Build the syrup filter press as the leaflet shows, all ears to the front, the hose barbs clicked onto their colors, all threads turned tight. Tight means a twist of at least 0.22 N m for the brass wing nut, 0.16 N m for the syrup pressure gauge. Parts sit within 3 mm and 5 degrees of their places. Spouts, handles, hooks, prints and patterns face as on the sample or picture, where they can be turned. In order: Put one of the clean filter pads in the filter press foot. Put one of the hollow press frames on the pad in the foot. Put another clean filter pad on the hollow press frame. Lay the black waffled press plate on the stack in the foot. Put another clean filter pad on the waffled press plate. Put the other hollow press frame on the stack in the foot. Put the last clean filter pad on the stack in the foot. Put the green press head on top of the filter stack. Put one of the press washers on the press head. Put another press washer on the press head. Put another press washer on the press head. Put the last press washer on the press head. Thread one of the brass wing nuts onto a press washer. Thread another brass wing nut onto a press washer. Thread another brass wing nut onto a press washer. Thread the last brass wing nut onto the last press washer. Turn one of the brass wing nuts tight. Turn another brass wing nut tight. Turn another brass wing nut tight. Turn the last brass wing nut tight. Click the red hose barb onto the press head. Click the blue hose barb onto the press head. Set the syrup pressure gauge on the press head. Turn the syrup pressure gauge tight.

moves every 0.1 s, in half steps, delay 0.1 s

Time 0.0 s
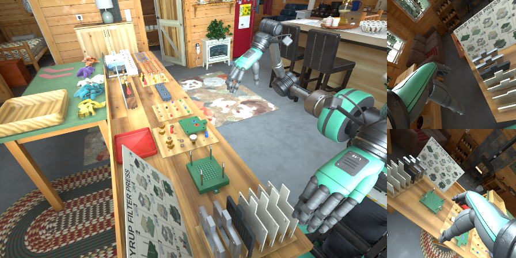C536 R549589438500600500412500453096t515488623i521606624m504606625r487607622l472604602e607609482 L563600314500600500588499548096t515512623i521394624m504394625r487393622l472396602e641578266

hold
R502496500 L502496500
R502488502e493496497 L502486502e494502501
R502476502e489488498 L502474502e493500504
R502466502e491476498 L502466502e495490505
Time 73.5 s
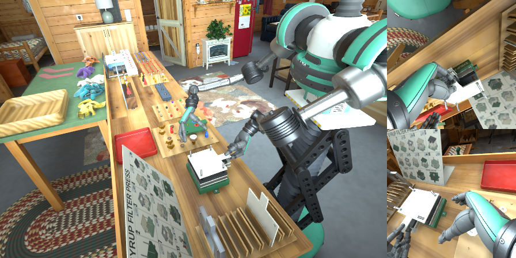C536 R497655450547568443413526458096t515488623i521606624m504606625r487607622l472604602e575605513 L533663419413509452490400498000t515459624i524447625m506447625r489457556l478458551e563593373

L500498500503500495500t504474487i496515493m499513493
L502496500504500491500t500501500i500501500m500501500
L502496500504500489500i500499500m501499500
L502496500505500487500t501500500i500498500m502498500
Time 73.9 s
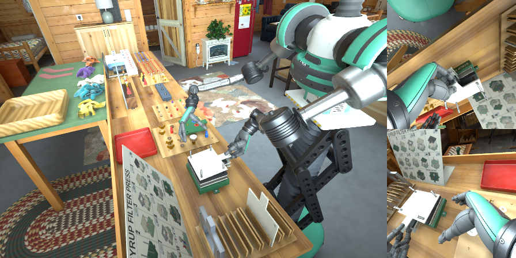C536 R497655450547568443413526458096t515488623i521606624m504606625r487607622l472604602e575605513 L533663419414515452485401496001t514463624i524446626m505446625r489457556l478458551e562592371

L500494500509498484500t500500499i500498500m501498500
L500494498512498481500t500501500i500497500m500498500
L500492498515498476500t500508500i500490499m500492500r500501504l500501503
L499492496519500473500t500514501i499486500m500487500r500501503
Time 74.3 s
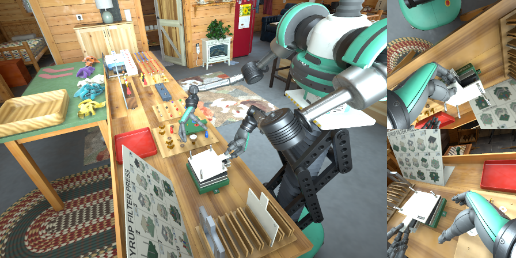C536 R497655450547568443413526458096t515488623i521606624m504606625r487607622l472604602e575605513 L533662419418532453470405487008t515465624i524442625m506442625r490458556l478458551e561590366

L499492496520500471500i499487500m501487500r500502507l501502506
L502492498520498469500r500501504l501501504
L508492500518498469500l500500503
L515496505517500467500m500499500r500500502l500500502
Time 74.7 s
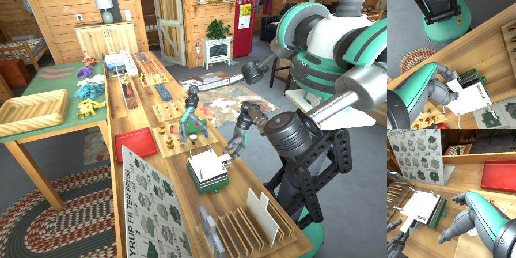C536 R497655450547568443413526458096t515488623i521606624m504606625r487607622l472604602e575605513 L534661419428556459450417473032t515476625i523429625m507429625r490459562l478460557e561588357

L515506505519500465500t500501500
L510514500520500463500r500500502
L506504490519500465500r500500502l501500501
L506482480516500470500
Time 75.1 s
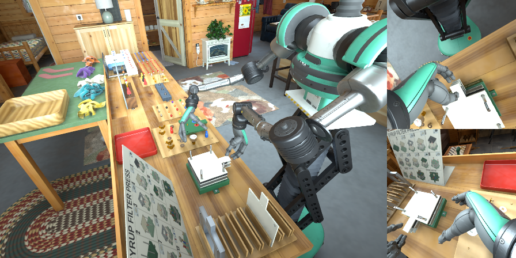C536 R497655451547568443413526458096t515488623i521606624m504606625r487607622l472604602e575605513 L538663419446578469431438463033t515477625i523429625m506429625r490459565l478460558e563588350

L508446470511502477500
L507420457509504484500l500501501
L506416443507504486500
L501424430508504488500e517454429
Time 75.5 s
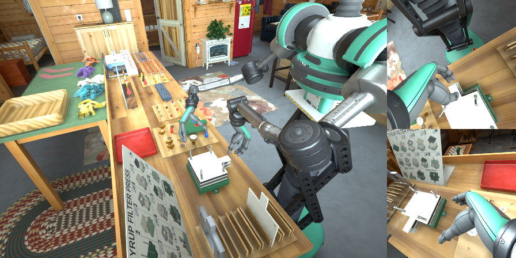C536 R497655451547568443413526458096t515488623i521606624m504606625r487607622l472604602e575605513 L540649411457588478422452460033t515477625i523429625m506429625r490459566l478461560e565582338

L496442417508502488500
L491460404508500488500
L489476396510500488500
L487484396510498488500
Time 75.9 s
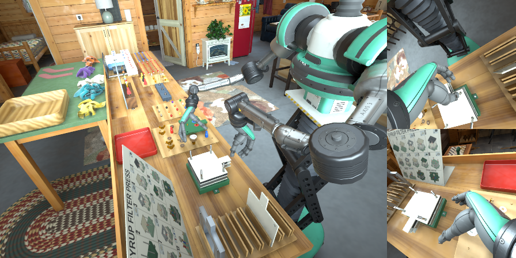C536 R497655450547568443413526458096t515488623i521606624m504606625r487607622l472604602e575605513 L539640391465592485418462457033t515477625i523429625m506429625r490459566l478461560e574574321

L487488396510498488500
L487486396510500488500
L487486396510500488500
L485488397510498488500
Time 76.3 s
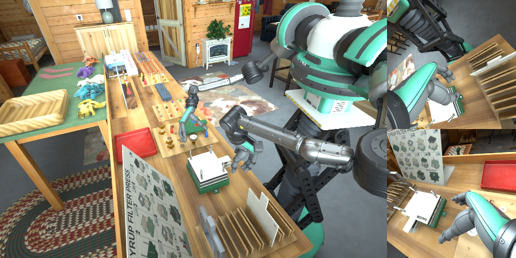C536 R497655450547568443413526458096t515488623i521606624m504606625r487607622l472604602e575605513 L536637369473596493415473454033t515477625i523429625m506429625r490459566l478461560e586569310

L485488397510498488500
L487486396510500490500
L487488396510500490500e517480486
L486490399510500488500
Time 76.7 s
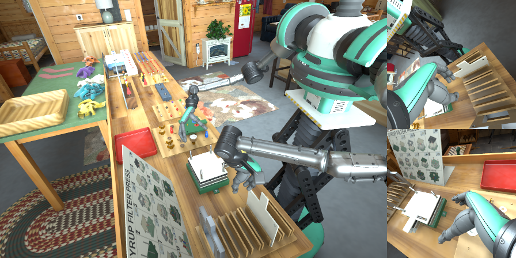C536 R497655450547568443413526458096t515488623i521606624m504606625r487607622l472604602e575605513 L534634346482598501414484452033t515477625i523429625m506429625r490459566l478461560e592565306

L482494400510500488500
L482500398510500488500
L480506400510500488500
L477508407510500488500
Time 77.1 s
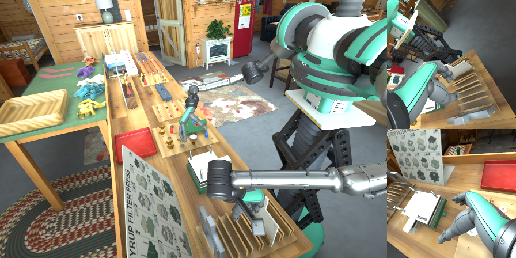C536 R497655450547568443413526458096t515488623i521606624m504606625r487607622l472604602e575605513 L530634324491599510413497451033t515477625i523429625m506429625r490459566l478461560e590565307

L481508424506500490500
L486508446505500493500
L492504471
hold
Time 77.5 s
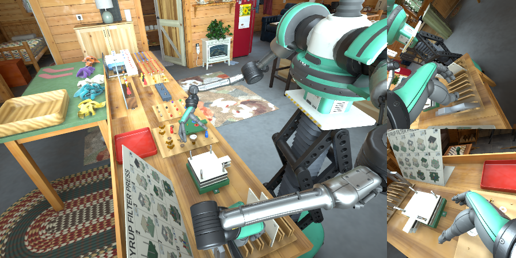C536 R497655450547568443413526458096t515488623i521606624m504606625r487607622l472604602e575605513 L527635312497599515413504450033t515477625i523429625m506429625r490459566l478461560e582567312

hold
L500500502
hold
hold
L500502500
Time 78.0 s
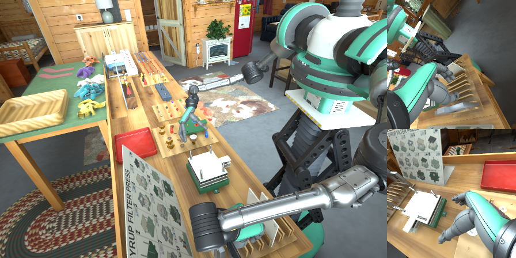C536 R497655450547568443413526458096t515488623i521606624m504606625r487607622l472604602e575605513 L527635312496599514413504451033t515477625i523429625m506429625r490459566l478461560e582567312

hold
hold
hold
B501499495
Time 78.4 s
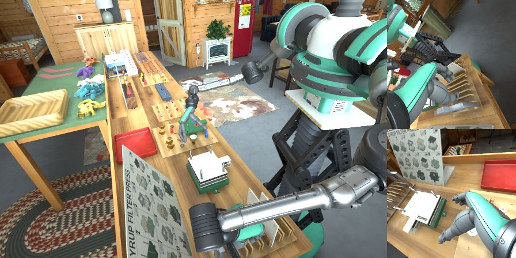C536 R497655450547568443413526458096t515488623i521606624m504606625r487607622l472604602e575605513 L527636312496599514413504451033t515477625i523429625m506429625r490459566l478461560e582567312

B503496481
L498500502 B504494464
B505492455
B505493458
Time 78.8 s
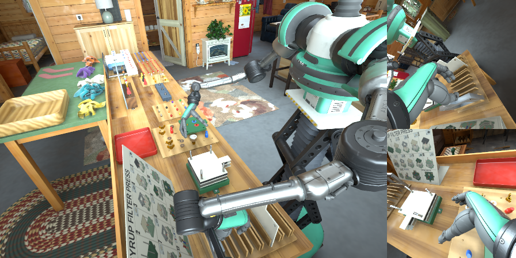C536 R498655463541568439409526467096t515488623i521606624m504606625r487607622l472604602e581605518 L515636323498599514409504459033t515477625i523429625m506429625r490459566l478461560e570567318

B504495472
hold
hold
hold
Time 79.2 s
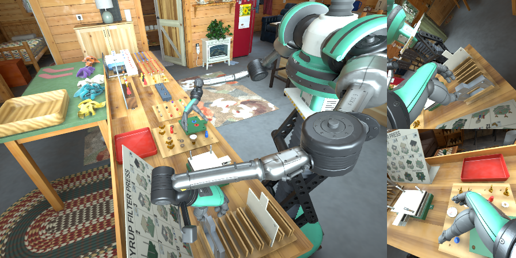C536 R499655471538568437408526471096t515488623i521606624m504606625r487607622l472604602e585605521 L509636330499599514407504463033t515477625i523429625m506429625r490459566l478461560e564567321

hold
hold
hold
hold
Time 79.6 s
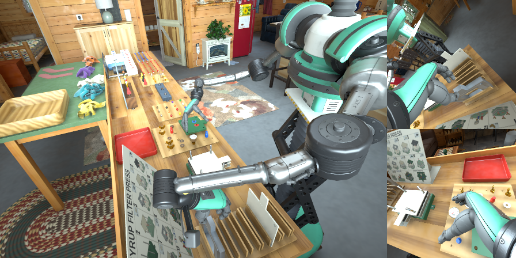C536 R499655471538568437408526471096t515488623i521606624m504606625r487607622l472604602e585605521 L509636329498599514407504463033t515477625i523429625m506429625r490459566l478461560e564567321

hold
hold
hold
hold
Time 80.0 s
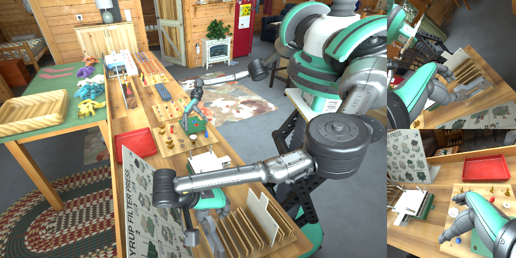C536 R499655470538568437408526471096t515488623i521606624m504606625r487607622l472604602e585605521 L509636329498599514407504463033t515477625i523429625m506429625r490459566l478461560e564567321

L499514504t500496500i500504500m500504500
L497530507t501493498i500503499m500503499
L497538505500502500500t502477493i499511497m499510496r500500498l501499498
L498538500t500496499i500502500m500502499r500500501l501500500
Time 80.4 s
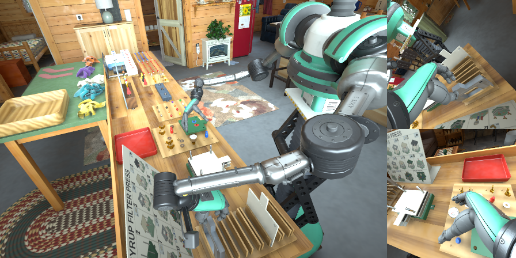C536 R499655471538568437408526471096t515488623i521606624m504606625r487607622l472604602e585605521 L509641330499599514407504464019t515468623i523434624m506434624r490459565l478461559e562569323

L500536500t501490498i500505500m500505499r500500499l501500499
L502532500i500503500r500500497l500500497
L502518502t500508502i501497501m500497502r500500501l500500501
Lt500511502r500500502
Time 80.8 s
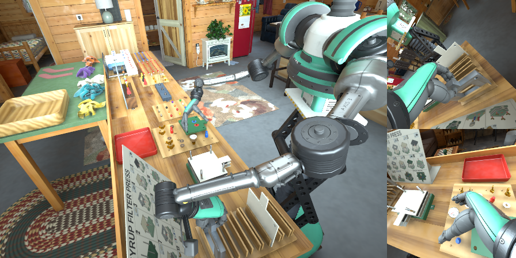C536 R499655471538568437408526471096t515488623i521606624m504606625r487607622l472604602e585605521 L509647330498599514407504464015t515466623i523437625m506436624r490460564l479461557e561572326

Lt499512502m500496502r500500502l500500502
Lt500504501i500499500r500500501
Lt500499500
hold
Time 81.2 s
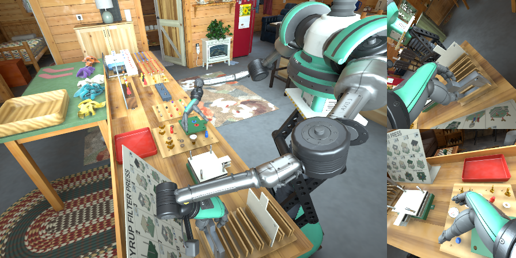C536 R499655471538568437408526471096t515488623i521606624m504606625r487607622l472604602e585605521 L509648330498599514407504464027t515475625i524433625m506433626r490460566l478461559e561572326

L500498498
hold
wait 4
Lt500495500i500505500m500506499
hold
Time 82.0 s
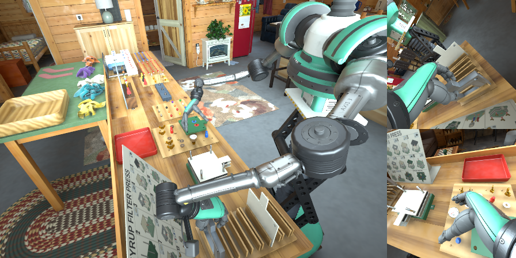C536 R499655471538568437408526471096t515488623i521606624m504606625r487607622l472604602e585605521 L509647330498599514407504464024t515473624i524434625m506434626r490460566l478461559e561572326

Lt500495500i500505500m500506500
Lt500496500i500505500m500505500
Lt500495500i500505500m500505500
Lt500501500i500505500m500501500
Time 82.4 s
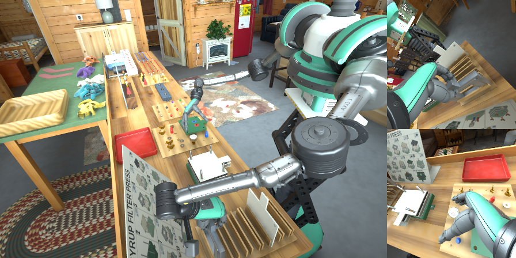C536 R499655471538568437408526471096t515488623i521606624m504606625r487607622l472604602e585605521 L509647330498599514407504464014t515469625i524440626m506440626r490460566l478461559e561572326

Lt500491497i499504498m500504498
Lt503469487i497514494m499514493r500500498l501500498
Lt507452471i495523488m498523486r500500497
Lt509448465i495527486m498526484r500500497l501499497
Lm498527483r500500497
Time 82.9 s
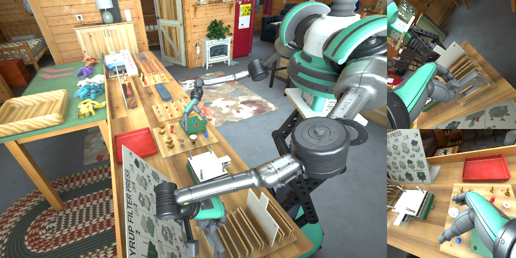C536 R499655471538568437408526471096t515488623i521606624m504606625r487607622l472604602e585605521 L509648330498599514407504464009t515466624i525442625m507442625r490460564l479461558e561572326

Li494528485r500500497l501500498
Lr500500497l500500498
Lr500500497l500500498
hold
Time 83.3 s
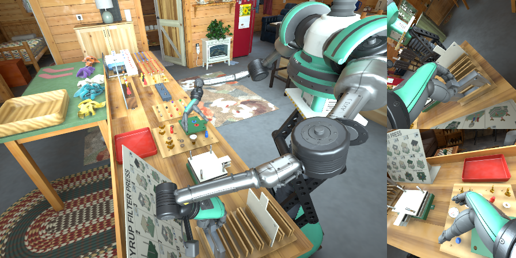C536 R499655471538568437408526471096t515488623i521606624m504606625r487607622l472604602e585605521 L509648330498599514407504464009t515465624i523442625m506441625r490460560l479460554e561572326

R500500498 L500488500r500499497l500499498
R501500496 L500464500
R500498492500498500500 L500436502
R500498492 L502414508499500504500r500499498l500499498
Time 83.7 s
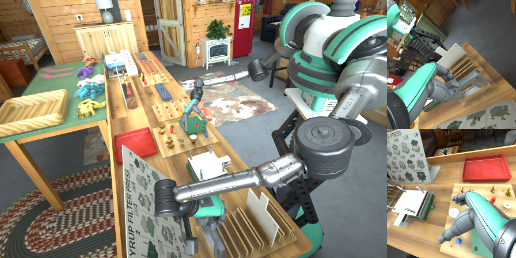C536 R499655469539568438408526471096t515488623i521606624m504606625r487607622l472604602e584605521 L509641330498599514407504464009t515466624i523442625m506442625r490459558l478459552e563570323

R500498490500498500500 L500424529495500513500
R502500489500498500500 L499456560489502525500e535476464
R501500487500496500500 L496486585485504534500r499498499e532482470
R499500486 L496496595484504538500e526488478
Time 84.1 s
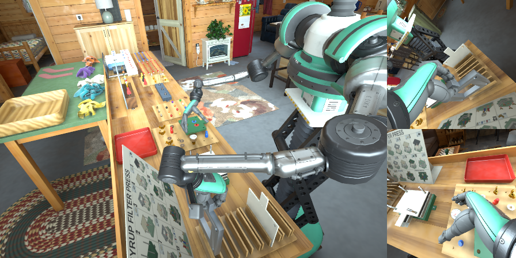C536 R499655467540568438409526469096t515488623i521606624m504606625r487607622l472604602e583605519 L508632341482598506407485466009t516466624i523442625m506442625r490458556l478458551e570564316

R499500484500498500500 L497500597484504540500e517494486
R499498484500496500500 L497502597484504540500e509498494
R500498482 L499502597484504540500
R500498480500496500500 L502502594484502540500
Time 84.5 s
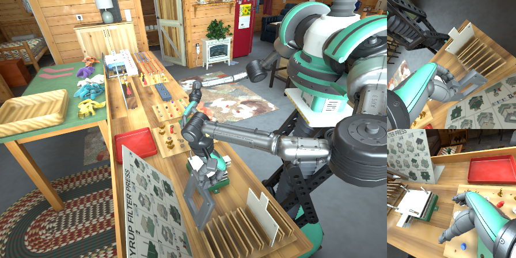C536 R499655463542568439409526467096t515488623i521606624m504606625r487607622l472604602e582605518 L506633362454589495415454473009t517466624i523441625m506443625r489457556l478458551e571564315

R500500480500496500500 L507506589485502542500t507449465m498525484
R498500480500496500500 L512508583483504543500
R500500480500496500500 L518510580482504541500
R500498480500496502500 L523512577484502540500
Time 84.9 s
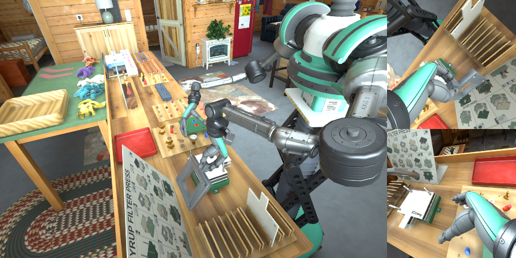C536 R498655459544567441411526464096t515488623i521606624m504606625r487607622l472604602e579605515 L507635380430570486433428482009t517466624i523442625m507443624r489457556l478458551e568569319

R498498482500496502500 L528514572485502542500
R498498482 L533518568485500542500
R500498482500498500500 L537518566483500545500
R501500485500496500500 L542520560483500545500t505449465m498524485
